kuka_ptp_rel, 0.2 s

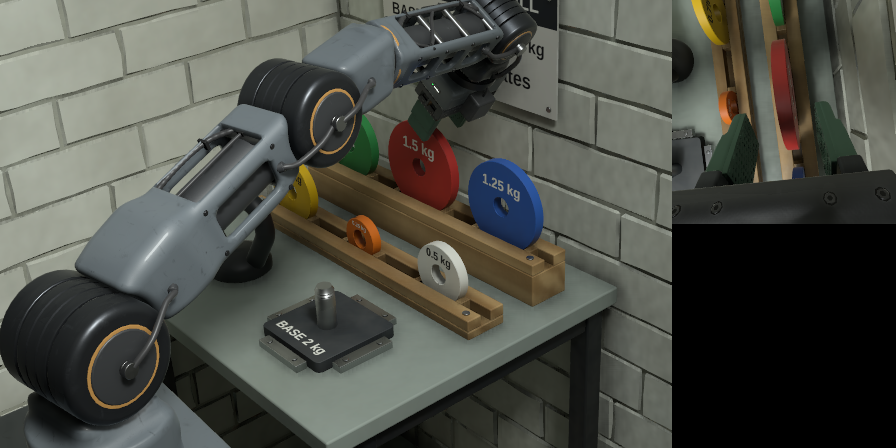R joints -12 61 36 37 79 93, 669 244 194, -3 60 -80, 100 5 0, 52. Torso joints 458. Base. Camera -206 -832 759, 48 75 -46, 81 -58 -8

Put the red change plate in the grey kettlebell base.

PTP_REL {A1 -1.02, A2 1.75, A3 0.14, A4 0.21, A5 -2.11, A6 -0.34}
